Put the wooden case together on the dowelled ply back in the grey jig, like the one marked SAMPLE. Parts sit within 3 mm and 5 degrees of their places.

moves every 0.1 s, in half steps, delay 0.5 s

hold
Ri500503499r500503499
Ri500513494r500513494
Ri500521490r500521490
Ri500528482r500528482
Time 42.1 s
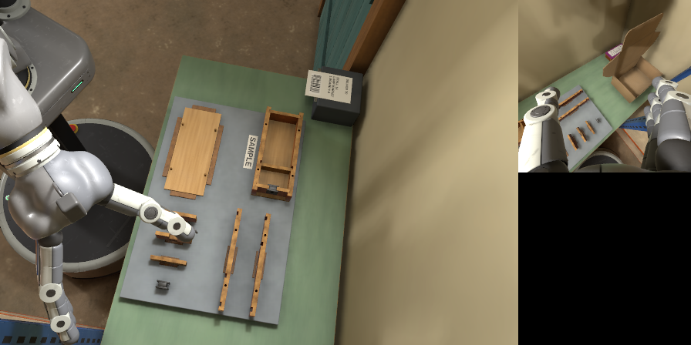C567 R473640277548566442423500437153t500408676i530590678m500590678r470590678e380568392

Ri500521485r500521485
Ri500512490r500512490
hold
Ri500508494r500508494
Rt500501500i500507494m500499500r500507494
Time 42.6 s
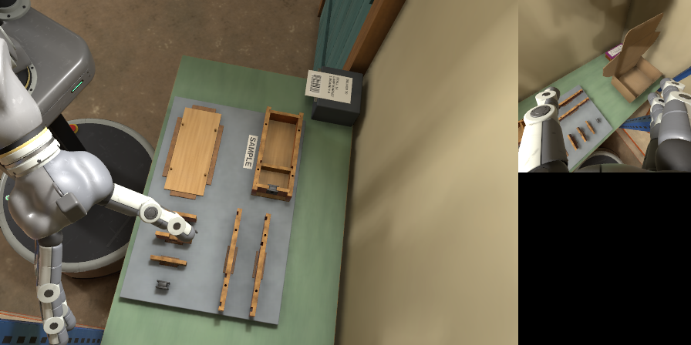C567 R473640277548566442423500437153t500408676i530611668m500590678r470611668e380568392

R500498500t500509500m500491500
Rt500512500m500488500
R498496500t500511500m500489500
Rt500509499m500490499
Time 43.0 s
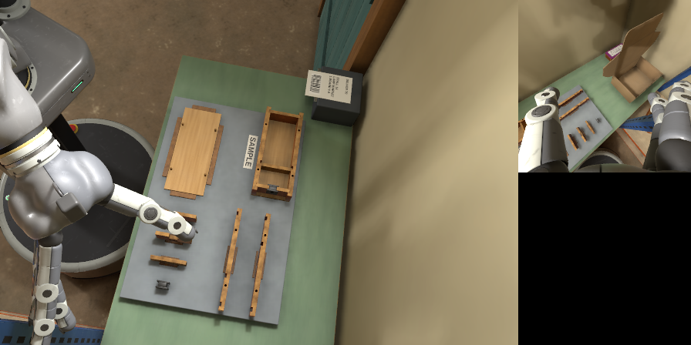C567 R473640277548566442423500437153t500407676i530619662m500590678r470619662e380568392

Rt500508499m500489499
Rt500507500m500489500
Rt500507500m500488500
Rt500507500m500488500
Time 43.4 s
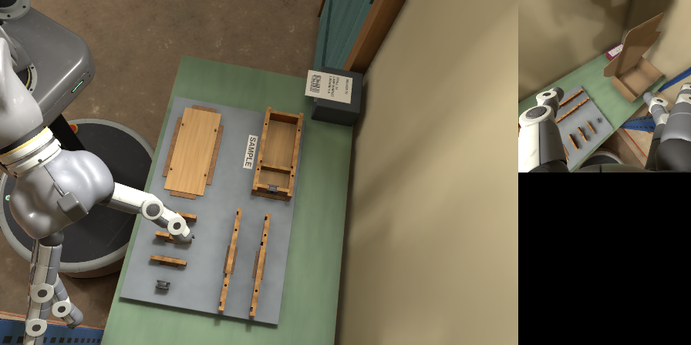C567 R473639278548566442423500437138t500418676i530625657m500579679r470621660e379569392

Rt500507500m500488500 B500500503
Rt500508500m500488500 B500500512
Rt500508500m500488500 B500500526
Rt500509500m500488500 B500500541
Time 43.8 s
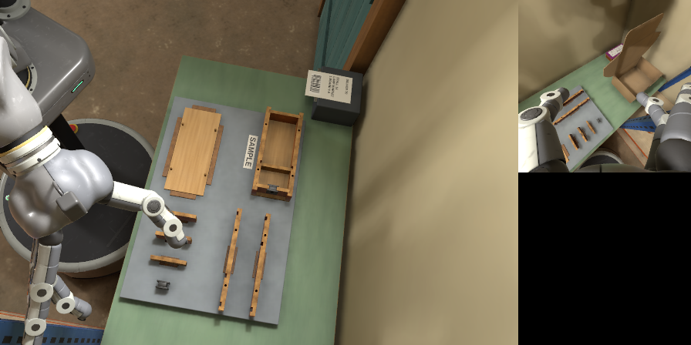C567 R473639278548566442423501437117t500426676i530625657m500566678r470621660e379569392

R502500502t500509500m500488500 B500500553
R502500502t500510500m500488500 B500500562
Rt500510500m500488500 B500500567
Rt500510500m500488500 B500500571
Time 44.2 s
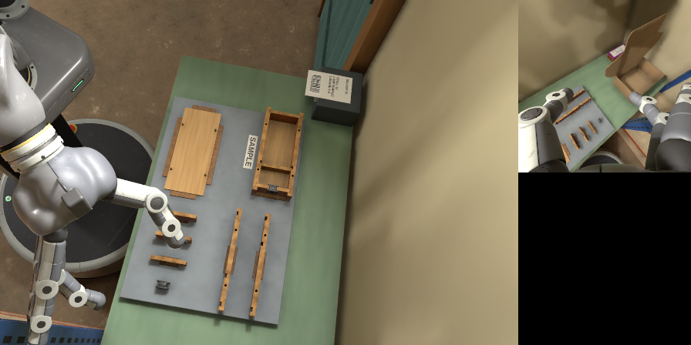C567 R477639281550566444425500434095t500434676i530625657m500552678r470624657e379569392

Rt500510500m500488500 B500500572
Rt500511500m500488500 B500500569
Rt500512500m500495500 B500500562
Rt500512500m500495500 B500500553
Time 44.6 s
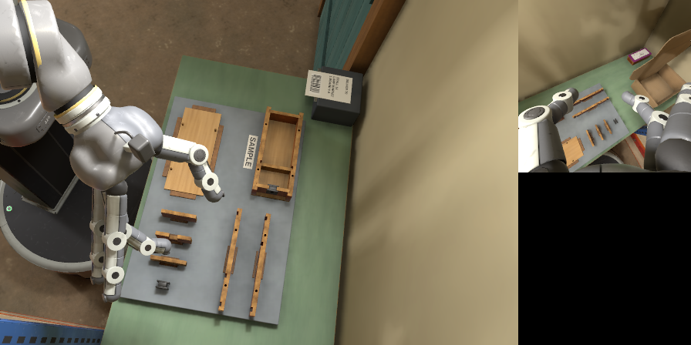C567 R495639301559566454438500421071t500444676i530625657m500538678r470624657e378569392

Rt500513500m500497500 B500500542
Rt500513499 B500500529
R500500498t500513499m500498500 B500500515
R499500496t500504499i500499500m500494499 B495500504
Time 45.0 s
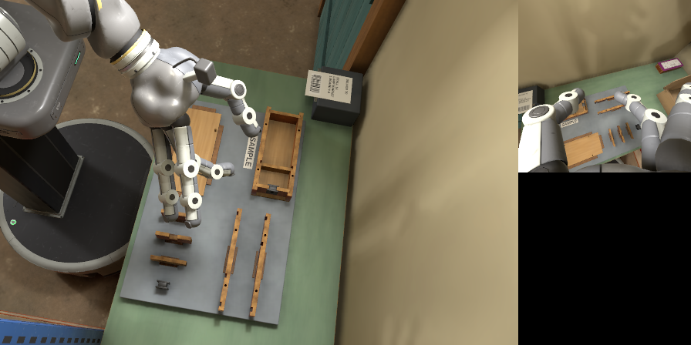C567 R510639328568566467456500410046t500456676i530625657m500525678r470624657e377569393

Rt500510497i500497503m500482494r500497502 B484500499
Rt500502500i500500499m500499500r500500499 B469500499
Rt500510498i500497502m500491496r500499501 B455500499
Rt500501501i500501499m500510503r500503498 B447500499
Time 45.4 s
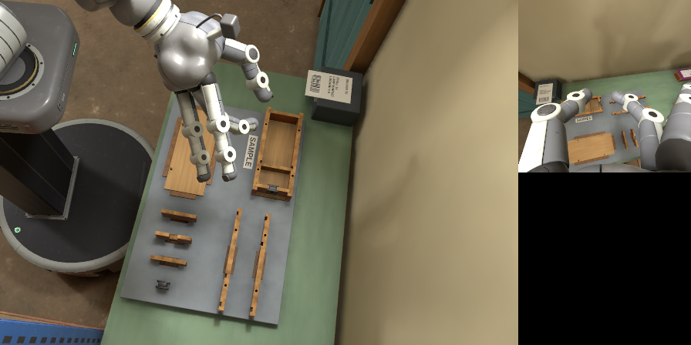C567 R515639341571566473465500406030t500469676i530625657m500522678r470624657e377569393

Ri500505496 B446500500
Ri500505496 B450500500
Rt500499501i500504496 B458500500
B470500500
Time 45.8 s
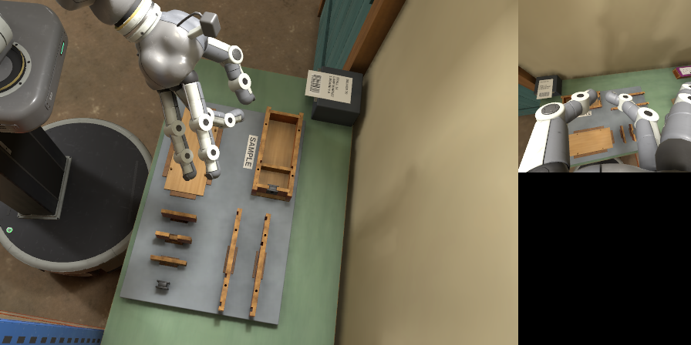C567 R503639341570566473465500406015t500476675i530621660m500514676r470623658e364569393

Ri500501499 B486500500
hold
hold
hold
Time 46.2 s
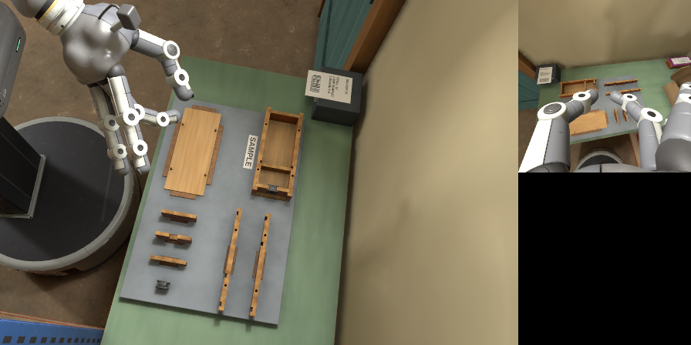C567 R480639341571565473465500406021t500476675i530624658m500521678r470624658e342569393

hold
hold
hold
R511516484505504497500
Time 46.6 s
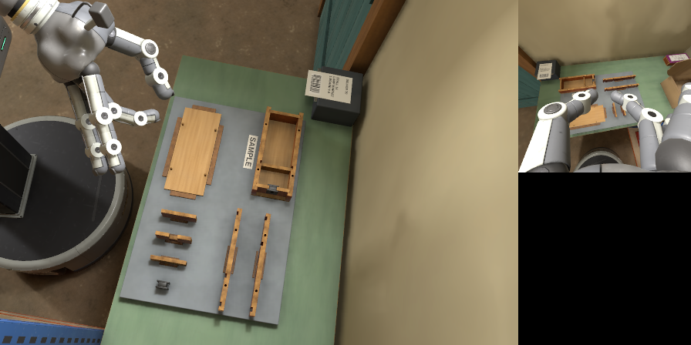C567 R477639341571566473465500406022t500476676i530625657m500521678r470624658e339569393

R520534469509508494500
R528544460509510494500
R528544460509510494500
R526546460509512494500
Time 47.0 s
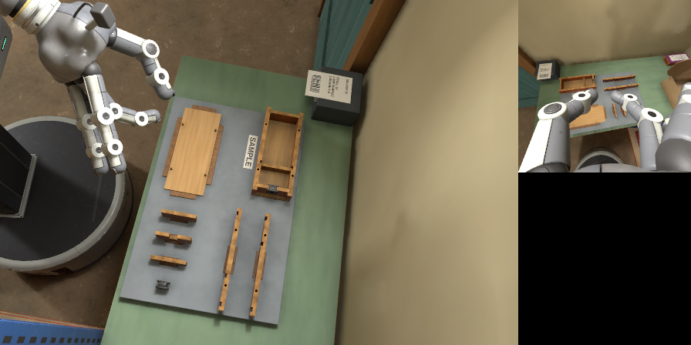C567 R477639341571566473465500406022t500476676i530625657m500521678r470624658e339569394

R528550458511514496500
R533556455511516498500
R535558454510518500500
R535564452509520504500
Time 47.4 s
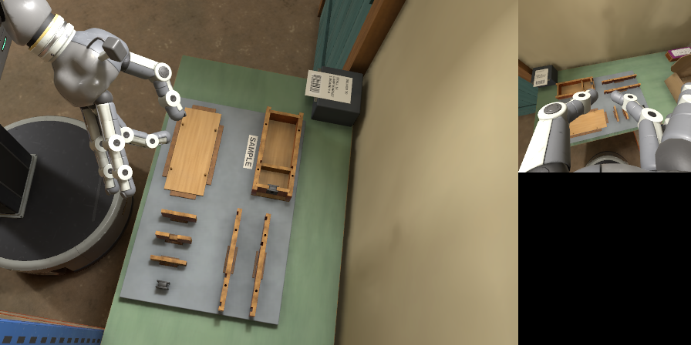C567 R482648333572564473459508409022t500476676i530625657m500521678r470624658e348567388

R535566452511522506500
R535568456510524510500
R534568458508526514500
R536568462509530516500
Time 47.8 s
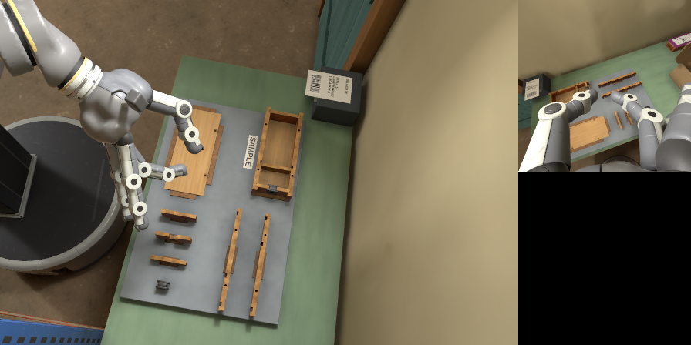C567 R490660324569566470448516416022t500476676i530625657m500521678r470624658e363568383

R533570463509536520500
R532570469508540524500
R531566477505542525500
R526560480504544523500e610582535
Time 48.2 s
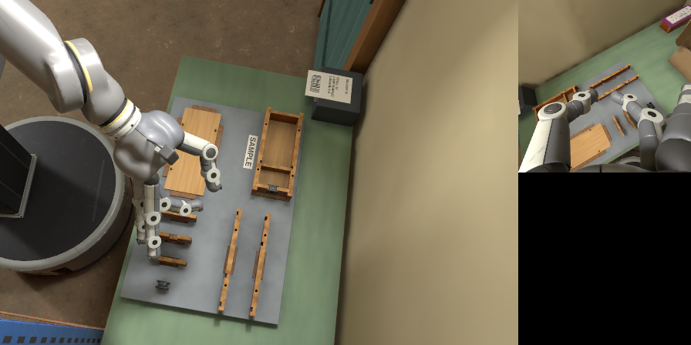C567 R497675314558573464433518428022t500476676i530625657m500521678r470624658e385572381

R523554484502544521500
R519550487499544518500
R518546493497542516500
R516540493495540513500
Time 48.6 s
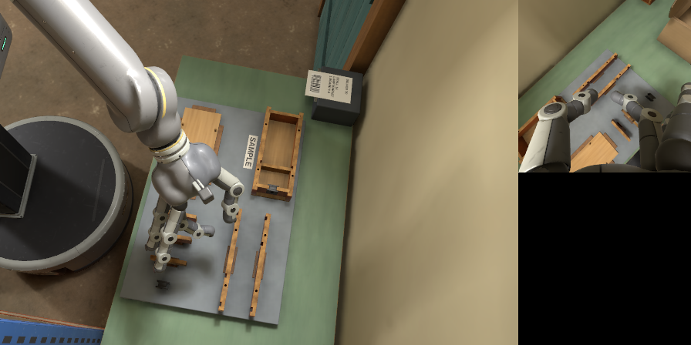C567 R503690306533584456413509452022t500476676i530625657m500521678r470624658e411586389

R512534490494536511500
R511532494492532509500
R511528496490530508500
R509528498490526508500
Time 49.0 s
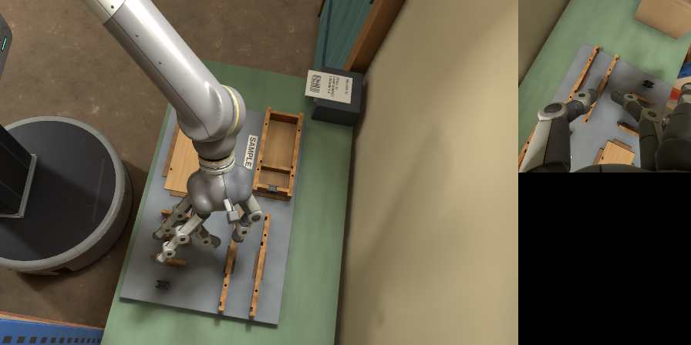C567 R507702304505587451401496484022t500476676i530625657m500521678r470624658e431606394

R505532495493520507500
R503530496495512505500
R502516498
hold
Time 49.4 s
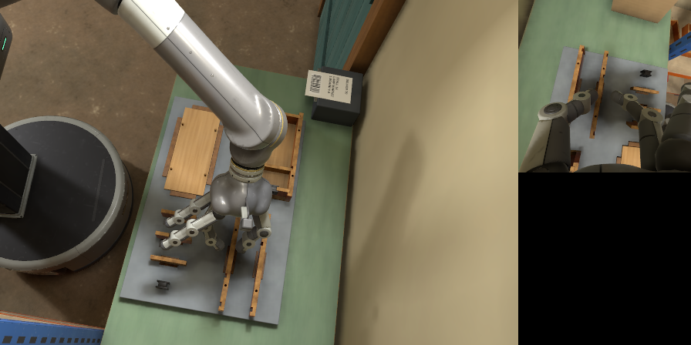C567 R510708302485584447401488511022t500476676i530625657m500521678r470624658e442624393

R498498500500500498500
hold
hold
R502516500
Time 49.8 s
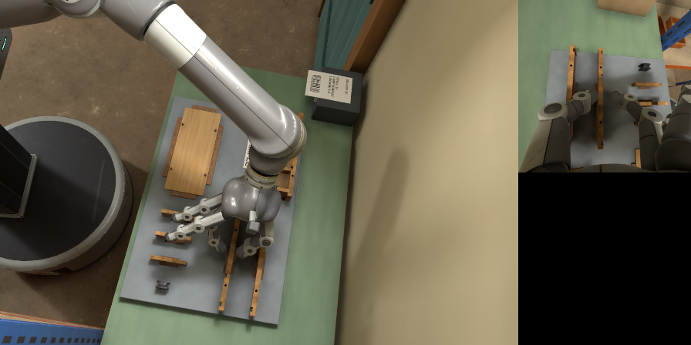C567 R511714302476580446403485521022t500476676i530625657m500521678r470624658e447634391

R500536498
R500542498
R498536498t500504500m500496500
R498524500500502500500t500505500m500495500
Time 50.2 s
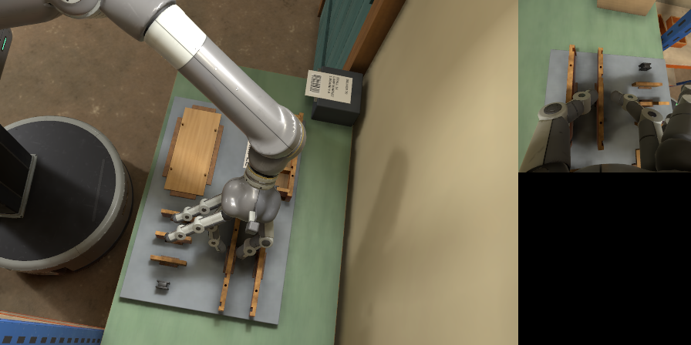C567 R510714301476581446403486521022t500476676i530625657m500521678r470624658e446634391

R500512500t500505500
Rt500502500m500499500
Rt500503499i500498501m500495498r500500499
Rt500503500i500500499m500498500r500501499
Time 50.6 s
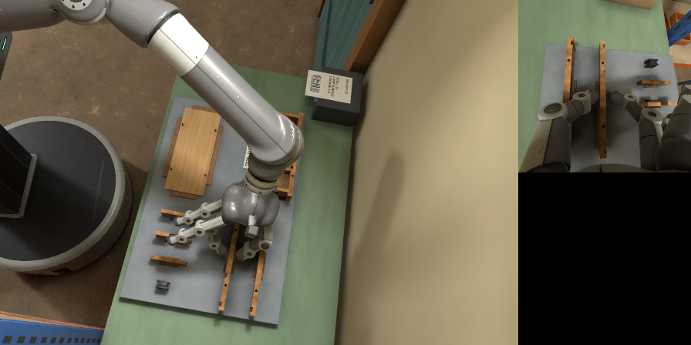C567 R510722301476581446403485521021t500477676i530625657m500521678r470624658e448638390

Rt500503499i500499501m500495499r500501499
Rt500506498i500496504m500491497r500499501
R500498500t500508496i500494505m500486494r500495504
R500482500i500493506m500488495r500491507
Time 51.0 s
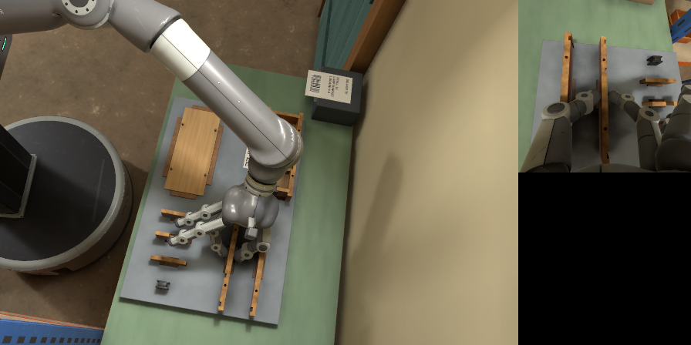C567 R510723301475581446404485522013t500481676i530624657m500516678r470623658e448639390

R500462502t500509497i500492506m500488495r500491507
R495444513i500492506r500492506
R493436529i500492506r500493505
R489450557i500492505r500496502
